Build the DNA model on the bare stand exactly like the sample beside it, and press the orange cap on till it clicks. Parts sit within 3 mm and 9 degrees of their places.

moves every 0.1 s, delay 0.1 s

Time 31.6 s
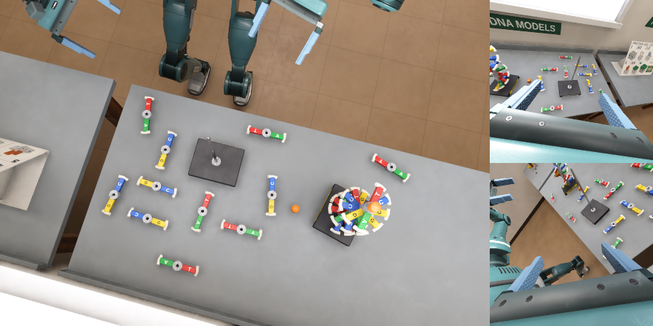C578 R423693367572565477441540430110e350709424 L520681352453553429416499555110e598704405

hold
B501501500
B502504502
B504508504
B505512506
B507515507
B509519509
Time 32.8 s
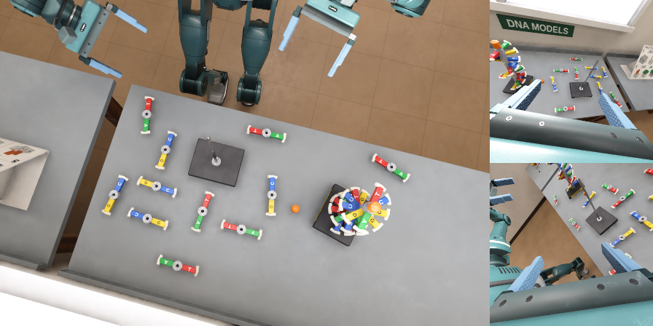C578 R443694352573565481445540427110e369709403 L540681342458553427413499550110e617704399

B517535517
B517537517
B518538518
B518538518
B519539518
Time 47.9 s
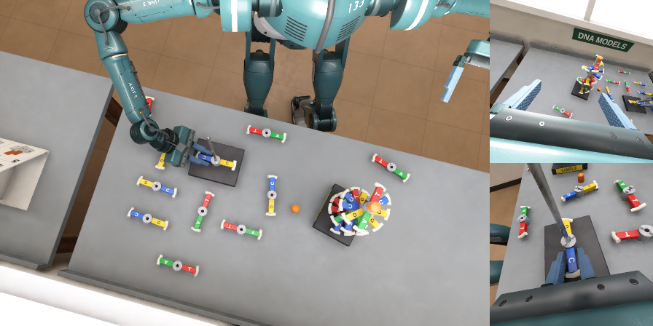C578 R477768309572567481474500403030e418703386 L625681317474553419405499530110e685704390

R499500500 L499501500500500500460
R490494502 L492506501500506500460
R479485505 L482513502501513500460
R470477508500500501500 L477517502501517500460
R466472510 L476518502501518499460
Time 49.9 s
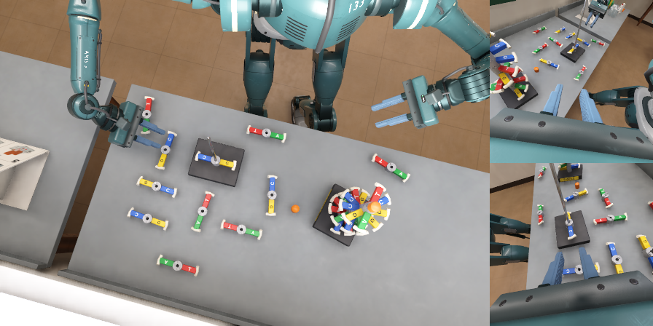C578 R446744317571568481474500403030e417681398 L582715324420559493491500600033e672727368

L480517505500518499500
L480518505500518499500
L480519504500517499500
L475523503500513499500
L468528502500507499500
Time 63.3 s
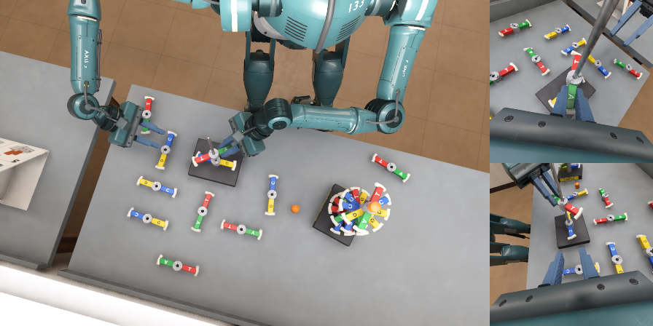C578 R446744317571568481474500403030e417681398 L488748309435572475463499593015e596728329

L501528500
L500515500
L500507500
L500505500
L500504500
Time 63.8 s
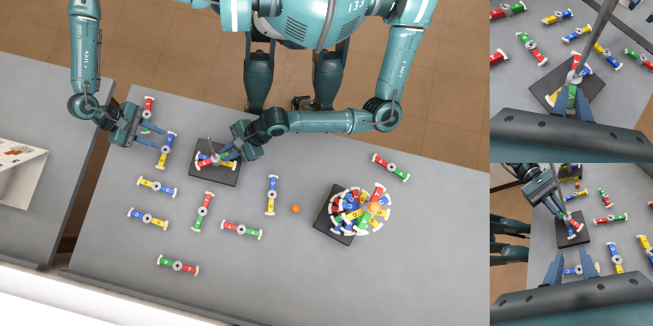C578 R446744317571568481474500403030e417681398 L488761309435572475463499593015e598734333

L500503500
hold
hold
L500500500500500500500
hold
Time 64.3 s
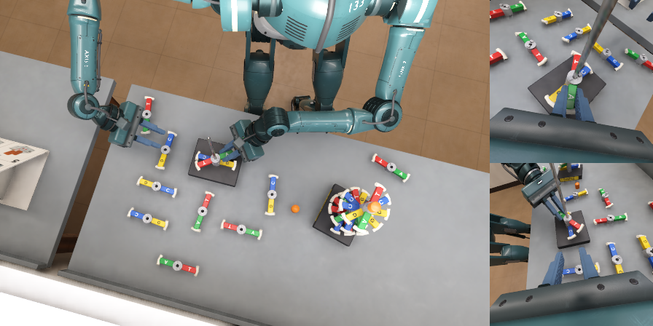C578 R446744317571568481474500403030e417681398 L488762309434571474463499593015e598735333

hold
hold
L500500500500500500515
hold
hold
hold
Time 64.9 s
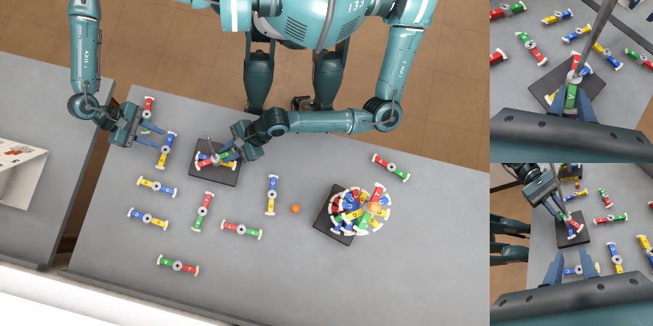C578 R446744317571568481474500403030e417681398 L488762309434571474463499593030e598735333

R504501495500500500503 L503498501500500499500
R513505484 L511493504
R522509472500500501500 L520486508
R528511464 L526480510
R531511461501501501500 L527477510
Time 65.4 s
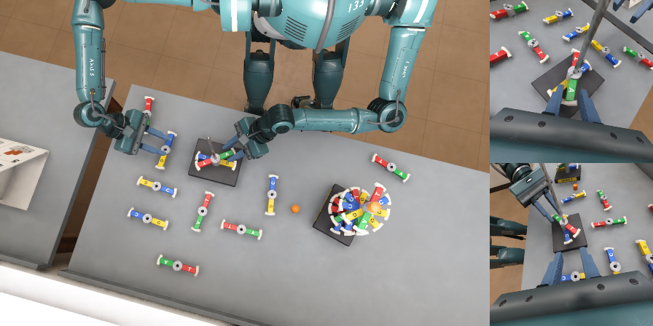C578 R451746311571568481474500403033e417688393 L493759311435571474463500593030e602734332

R531511460501501502500 L524479509
R531511460 L519484508
R531511460 L514488506
R532512461500500501500 L510491504
R532512461500500502500
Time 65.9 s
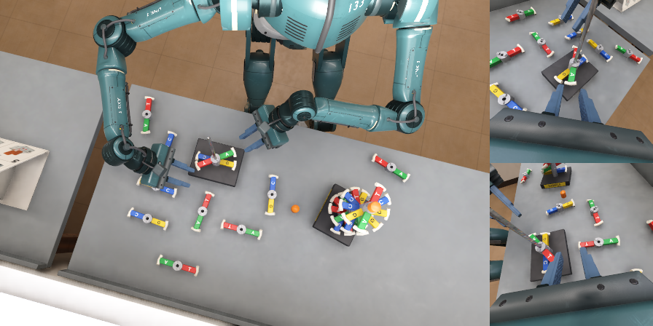C578 R469752287569570482474501403033e425715369 L505748316435571474463500593030e613732330

R531512460 L501499500
R531513460500501502500
R530513462 L500500500
R527513467
R521513473500500501500
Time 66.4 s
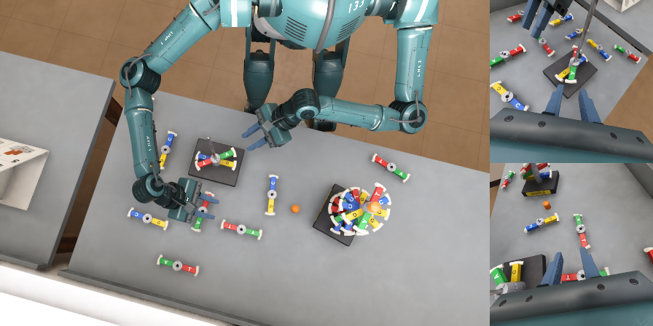C578 R485759266567572482474501404033e440723348 L506747316435571474463500593030e613731330

R513513482
R507512490
hold
R500502499
hold
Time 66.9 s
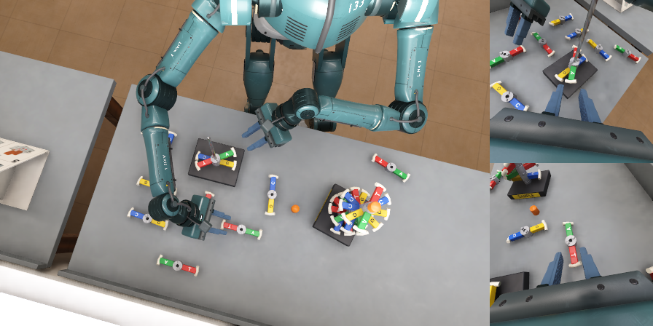C578 R490764259567572482474500404033e446724343 L505747316435571474463500593030e613731330

hold
R505511499500500500497
R510522498
R512525498
R509520498
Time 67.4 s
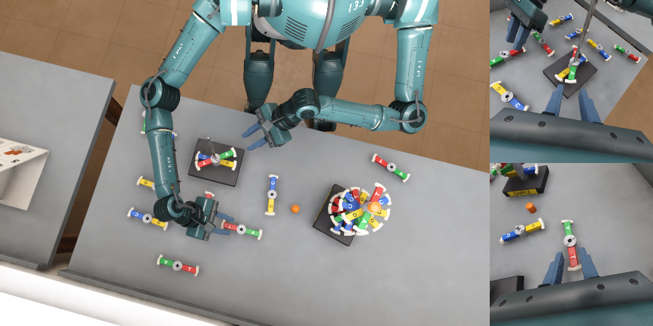C578 R493770258567572482474501403030e448726342 L506747316435571474463500593030e613731330

R506514498
R503510499
R502505499
hold
hold
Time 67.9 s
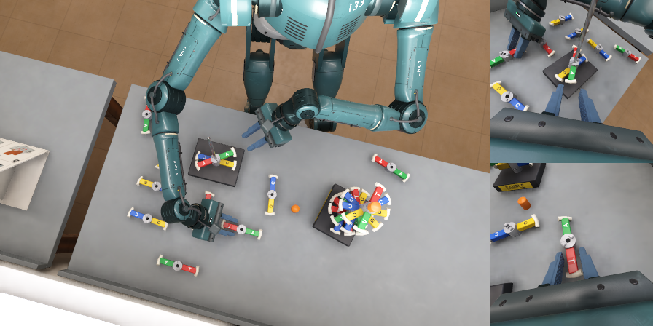C578 R496776258567572482474500403030e451728341 L505747316435571474463500593030e613731330

hold
R500500500500501500470
hold
hold
hold
hold
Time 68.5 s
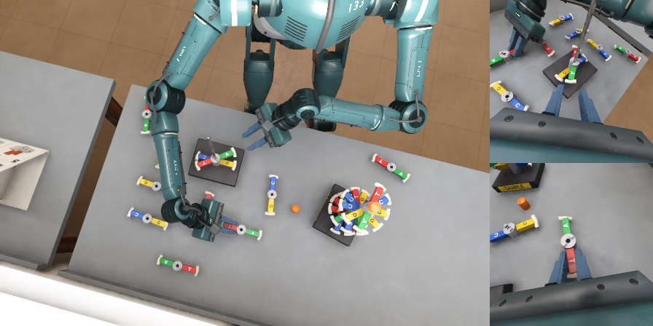C578 R496776257567572482473500404015e451728342 L506747316435571474463500593030e613731330

hold
R500491500
R500475500500501500500
R498463500500505500500
R496461501500512500500
R494461503500517500500
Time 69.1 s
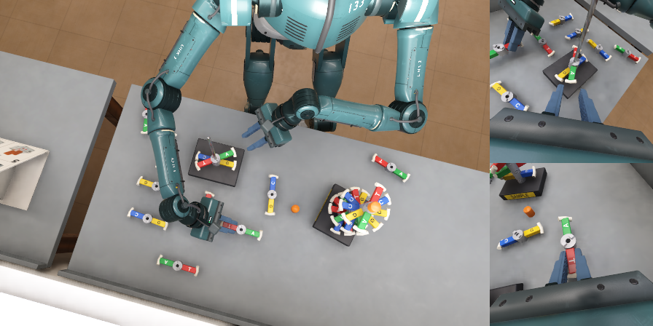C578 R495767258566573479470500405015e448725343 L506747316435571474463500593030e613731330

R491462505500518500500
R489463506500518499500
R488464506500518499500
R488463507500518500500
R488463507500518500500
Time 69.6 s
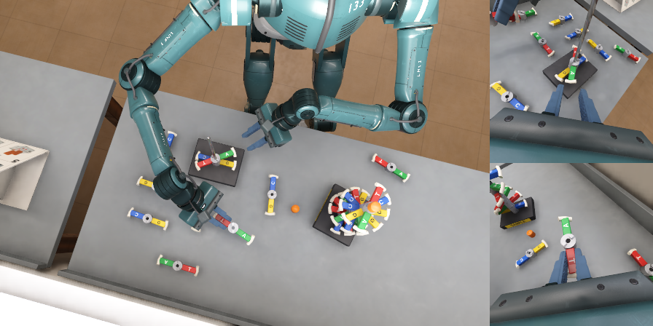C578 R490747260555572459441500420015e435718352 L505747316435571474463500593030e613731330

R487463507500518500500
R487464508500518499500
R487464508500518499500
R487464508500518500500
R487464508500519500500
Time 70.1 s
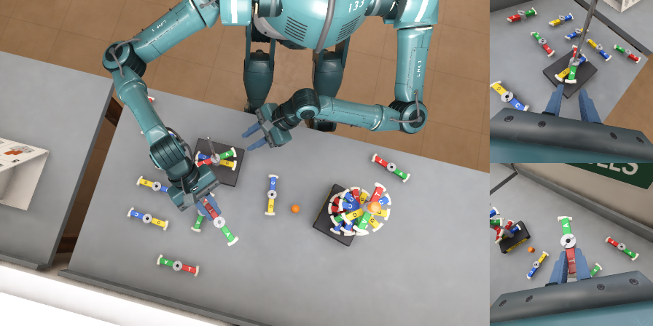C578 R483725265537572441416500446015e427708359 L505747316435571474463500593030e613731330

R486464508500519500500
R486464508501518500500
R486464508501518500500
R487464509500518500500
R487465509500517500500
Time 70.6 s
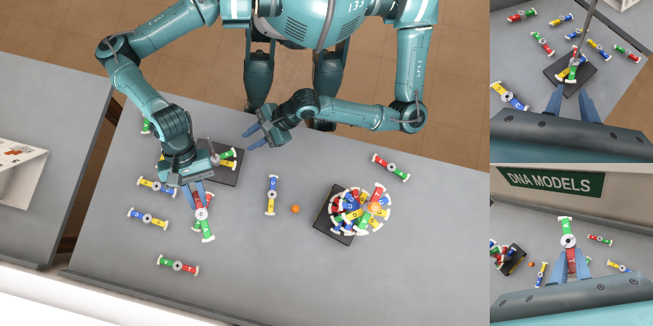C578 R476708269517572433403500475015e427702358 L505747316435571474463500593030e613731330

R489469508500515500500
R491476506500512500500
R494485504500508500500
R497494502
R499499500500501500500
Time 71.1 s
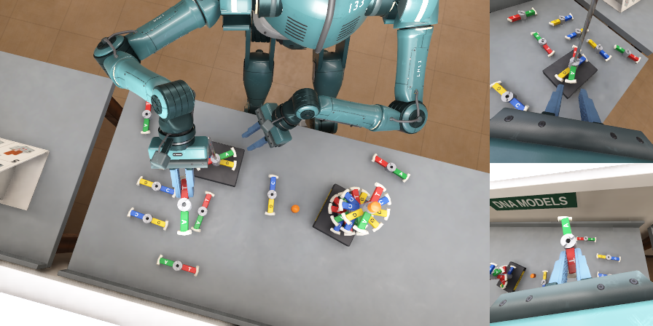C578 R471693273500572431400500500015e429697354 L506747316435571474463500593030e613731330

hold
hold
B498502500
B492507499
B484515499
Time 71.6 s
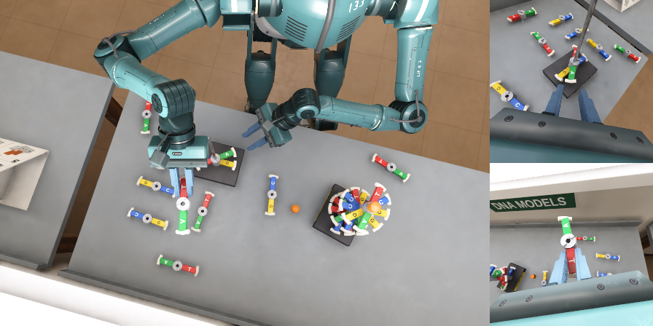C578 R472693274500572431400500500015e430697355 L506748317435572475463500593030e614731331

L501499501500500500500 B477522498
B471528498
B467531498
B465533498
B466532497
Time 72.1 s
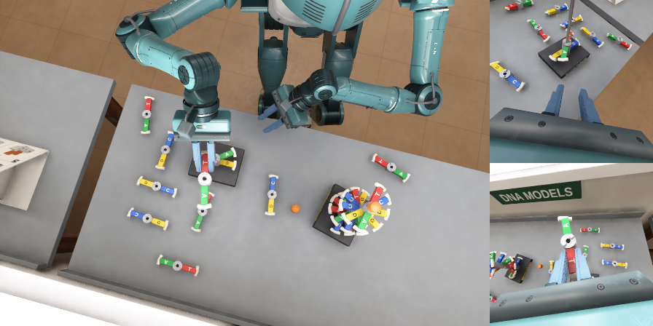C578 R485693290499572431400500501015e444697372 L520747333435572475464500593030e628731347

B470529497
B475525498
B481518499
B489510499
R499501499
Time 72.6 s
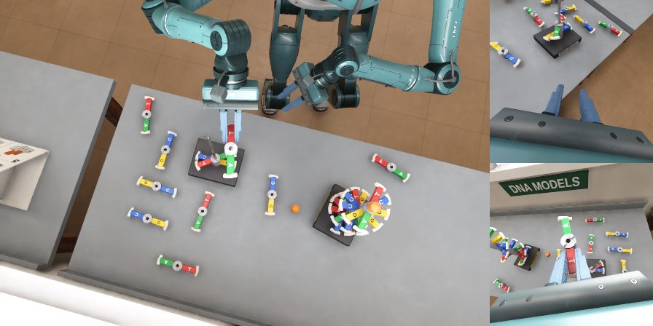C578 R496692303498572431400499502015e454697384 L532747346435571475465500594030e638731358

hold
hold
hold
hold
hold
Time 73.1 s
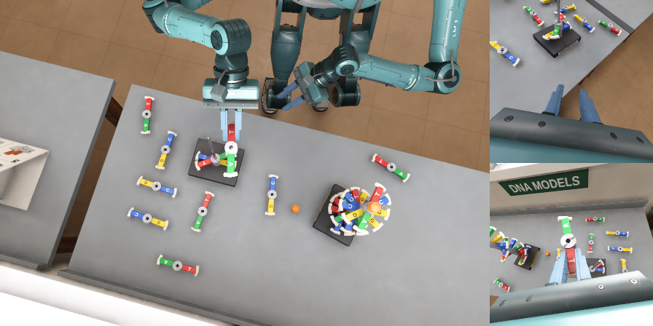C578 R496693303498572431400500502015e455697385 L531747346435572476465500594030e639731358

R494500504500507500500
R488501509500515500500
R486501511500518500500
R487501511500517500500
R487502511500517500500
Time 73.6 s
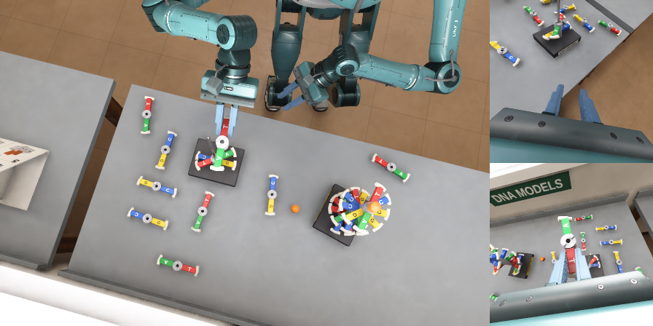C578 R491693307484572432402500522015e455696385 L531747346435572476465500594030e639731358

R487504511500518500500
R489508509500518500500
R492511507501516500500e501497498
R495515504501511500500e499497501
R497515502500507500500e498500503
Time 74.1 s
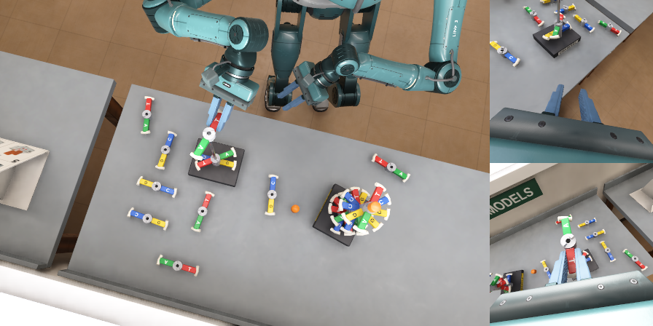C578 R486698312464572441415499552015e455695385 L531748346435572476465500594030e639731358

R499510501e499501502
hold
R501501500
hold
hold
hold
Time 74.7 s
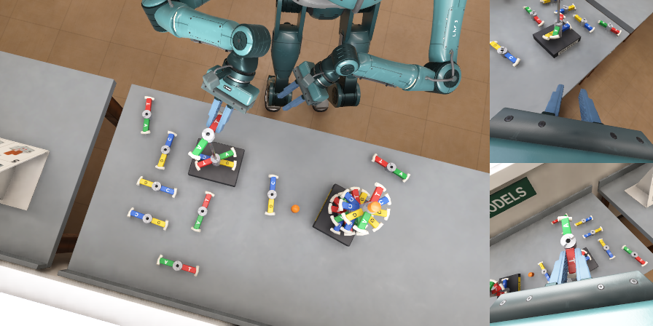C578 R486701312462572442416500554015e455696385 L531747346435572476465500594030e639731358

R500501500
R499503500
R499505500
R500505500
R500505500
R500506500
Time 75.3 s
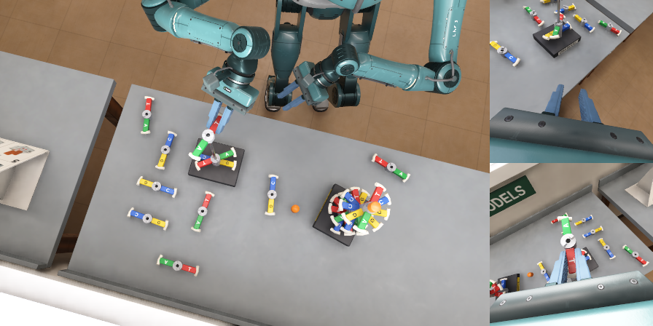C578 R485703312462572442416500554015e454696386 L531747346435572476465500594030e639731358

R500506500
R500506500
R500504500
hold
hold
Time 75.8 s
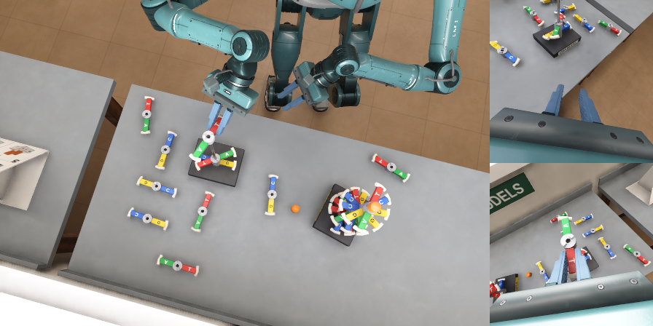C578 R485705312462572442416500554015e454697387 L531747346435572476465500594030e639731358

hold
R500519500
R500538500
R500547500
R500545500
R500545500
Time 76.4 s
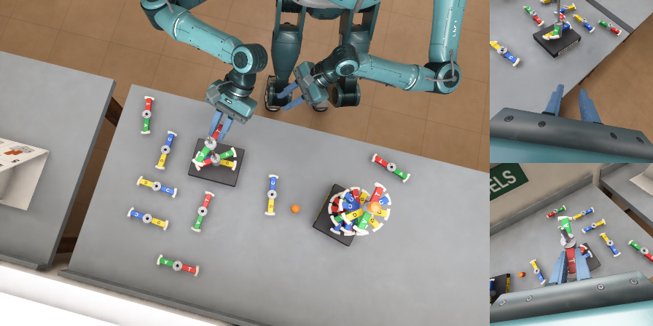C578 R485723312462572442416500554015e452703392 L531747346435572476465500594030e639731358

R500545500
R500546500
R500546500
R500545500
R500542501e501509503
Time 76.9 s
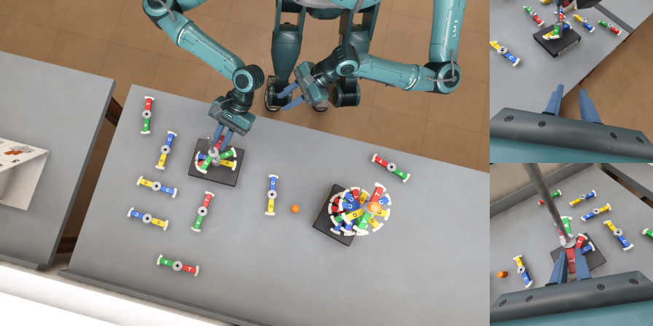C578 R485745312462572442416500554015e451708395 L531747346435572476465500594030e639731358

R500530501
R500516500
R501508500
R501505500
R500504500
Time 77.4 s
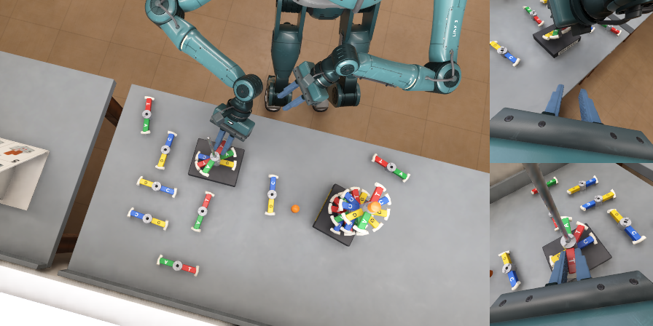C578 R485757312462572442416500554015e452712396 L531747346435572476465500594030e639731358

hold
R500502500
hold
hold
R500500500500500500500
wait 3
R500500500500500500518
hold
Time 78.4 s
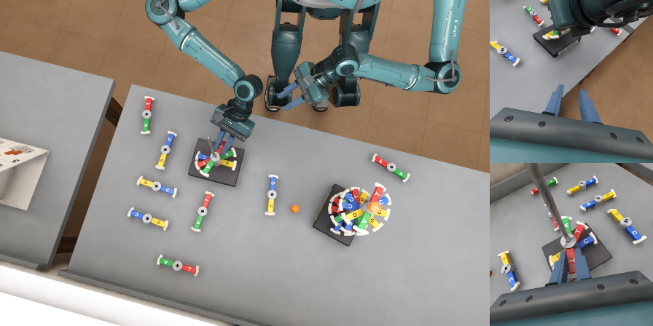C578 R485758312462572441416500554015e452712396 L531747346435572476465500594030e639731358

hold
hold
R502497504 L505497499
R508488514501500500500 L518489495500500501500
R516480522501498500500 L530480491499500502500
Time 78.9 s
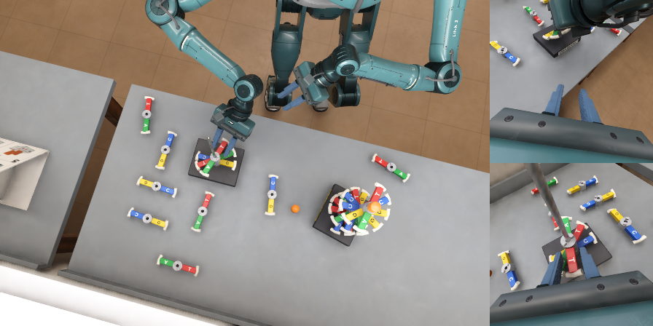C578 R486757313462572442416500554033e452712396 L532747346435572476465500594030e640731358

R523476524500492500500 L539475490499500502500
R529481519499487500500 L541473489499500502500
R538491508499484501500 L542472489499500502500
R546500498499483501500 L543473489499500502500
R549504494498482500500 L543473488500500502500
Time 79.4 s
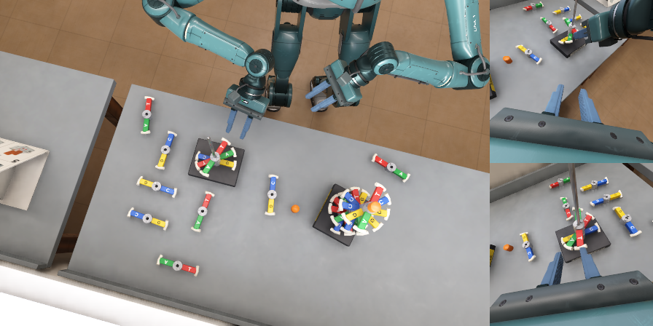C578 R502748322474571435407499536033e453712394 L554733340432568474465500594030e663724360

R548505494498482500500 L543472488500500503500
R548505494498482500500e515510480 L542472489499500503500
R548505494499482500500e517509479 L543473489499500502500
R548505494499482500500e518510480 L542473489499500502500
R548506494498483500500e518510481 L542473489499500502500
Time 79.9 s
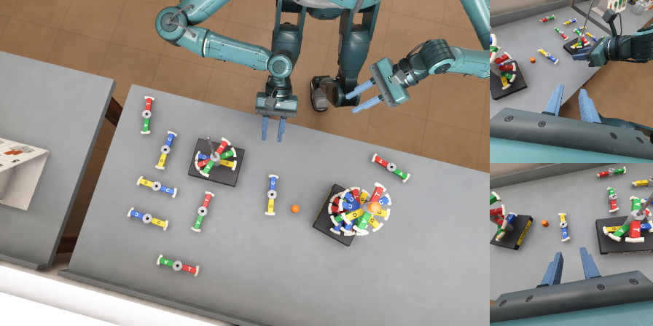C578 R526750319495569428400500507033e459717386 L575719334429565473465500594030e679718366

R548505494498483500500 L543473488499500502500
R547505494498482499500 L543473488499500502500
R548505494498482499500 L543473488500500502500
R548506495499482499500 L542473489500500502500
R549505495499482499500e522504482 L543473489499500503500
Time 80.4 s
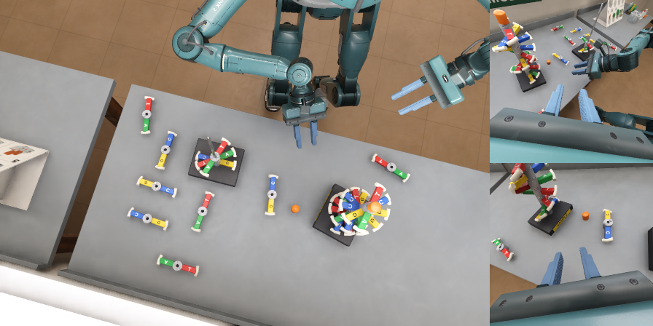C578 R554754315521567429404500471033e472723374 L600703328426561473465500594030e694710378

R548505495498483499500e522503483 L541474489
R547506496498483499500e522503484 L536477490499500502500
R547506496499482499500 L530480492
R547506496499482499500 L523485494500500501500
R547506496499482499500 L515490496500500501500
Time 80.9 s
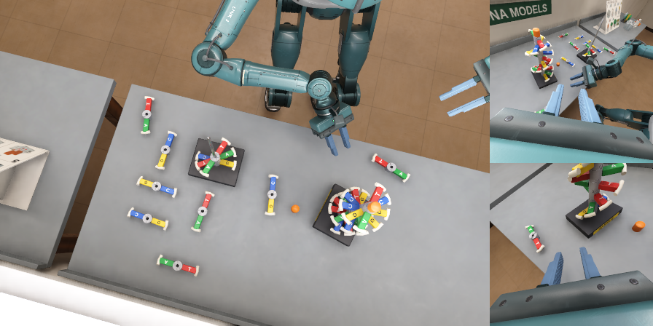C578 R580757312544565438419500442033e485724365 L619690323423558472465500594030e699706383

R547506496499482499500 L507496498
R544506497499483498500e527495486
R541507497499485498500e526494487
R534508497499488499500e523495490
R522510499499492500500
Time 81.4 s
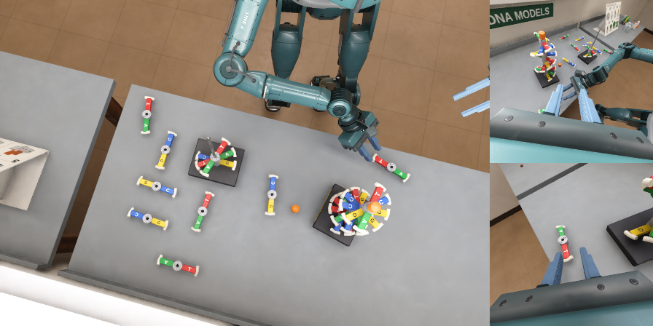C578 R602760310561563452438500421033e497723358 L622688322423557472466500594030e699706383

R511510499 L500500500
R504506500
hold
R500500500
hold
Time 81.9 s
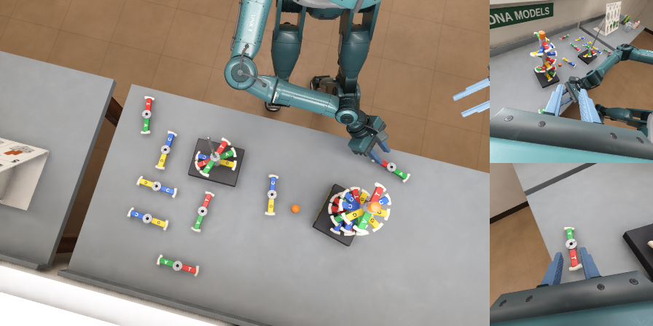C578 R608764309565562456444500417033e502723357 L622688322423557472465500594030e699706383

R501504499500500499497
R506514496
R509522494
R509523495
R507518496
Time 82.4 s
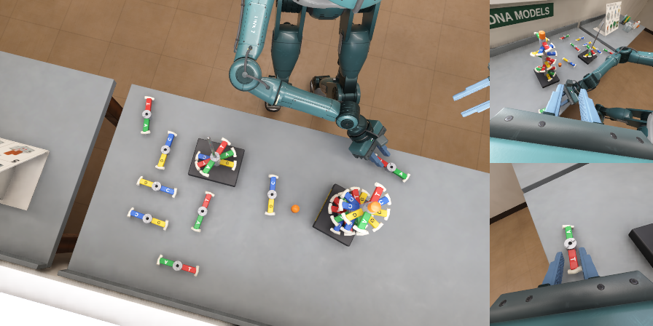C578 R611771307565562456444500417030e506727358 L622688322423557472465500594030e699706383

R504513497
R503508498
hold
hold
R500500500
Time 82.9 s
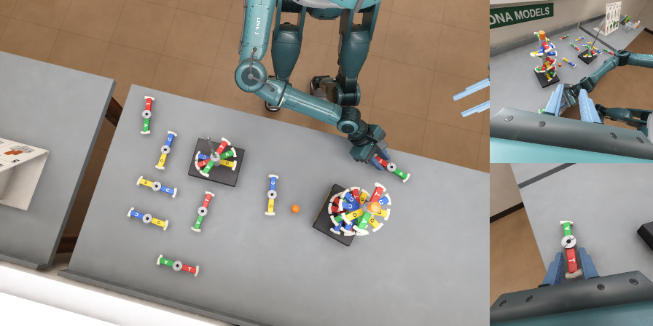C578 R613775306565562456444500417030e508729358 L622688322423557472465500594030e699706383

hold
R500500500500500500470
hold
hold
hold
hold
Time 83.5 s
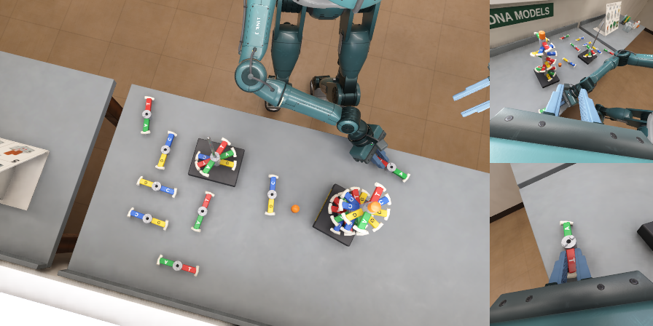C578 R613776306565562456444500417015e508729358 L622688322423557472465500594030e699706383

hold
R500493499
R500477499
R495464500e489479492
R483462501
R470465502
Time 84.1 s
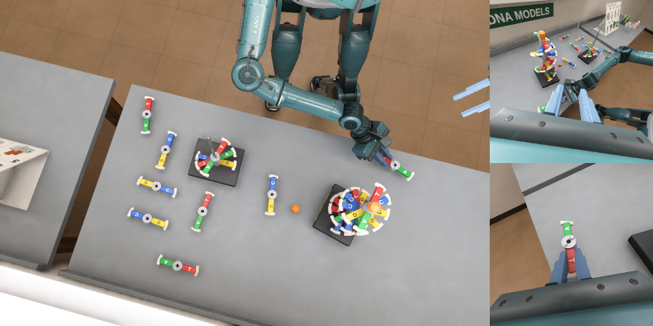C578 R611765306565561455444500417015e506725357 L622688322423557472465500594030e699706383

R461470502
R456472502
R455474503e458477511
R454474503
R454474502
